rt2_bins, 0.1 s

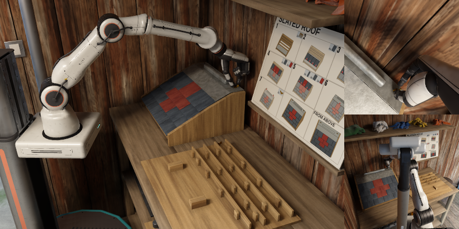R 822 301 241, 12 -1 -99, 83 54 10, 4, tips 21 48 177, 23 85 178, 9 62 105, -14 57 94, -30 56 84. Base. Camera 689 -1356 928, -9 88 -46, 100 8 -4

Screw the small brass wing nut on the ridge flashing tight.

0 128 128 127 129 129 124 248 128 128 128 128 128 128 128 128 128 128 128 128 128 128 128 128 128 128
